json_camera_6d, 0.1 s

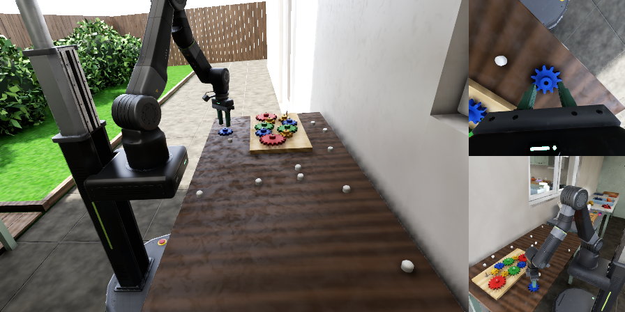R -48 -161 1271, 8 89 46, -67 -29 68, 44. Base. Camera 490, -8 -88 -46
{"arm": {"position": [-0.048, -0.161, 1.271], "rotation": [-0.737, 0.360, -0.572, -0.671, -0.292, 0.681], "gripper": 0.044}, "base": [0.000, 0.000, 0.000]}

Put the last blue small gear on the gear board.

{"arm": {"position": [-0.047, -0.139, 1.280], "rotation": [-0.737, 0.359, -0.572, -0.671, -0.292, 0.681], "gripper": 0.044}, "base": [0.000, 0.000, 0.000]}
